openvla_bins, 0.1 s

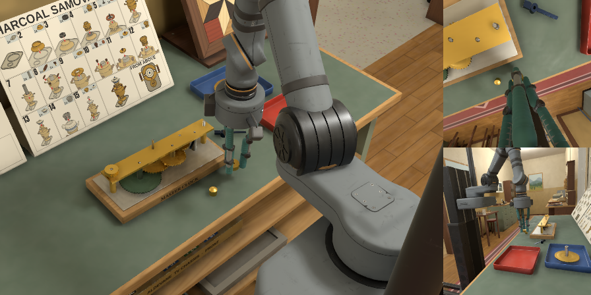R 26 33 1398, -6 73 68, 44 -59 68, 26. Base. Camera 1017, 5 -74 -67

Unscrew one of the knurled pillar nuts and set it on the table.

129 134 131 127 153 152 40 128 128 128
